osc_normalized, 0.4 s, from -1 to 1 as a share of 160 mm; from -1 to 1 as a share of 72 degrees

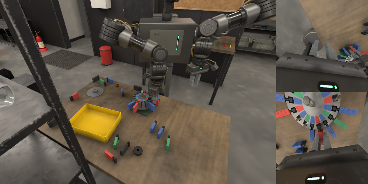R 458 -59 84, 0 -1 -100, -91 41 0, 11. L 410 149 182, 1 0 -100, 47 -88 0, 25. Base. Camera 1118 -101 641, -80 -7 -60, -8 100 -1

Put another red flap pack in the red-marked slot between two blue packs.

[0.002, 0.000, -0.090, 0.000, 0.000, 0.000, 0.53, 0.000, 0.000, 0.000, 0.000, 0.000, 0.000, 0.55, 0.000, 0.000, 0.000]
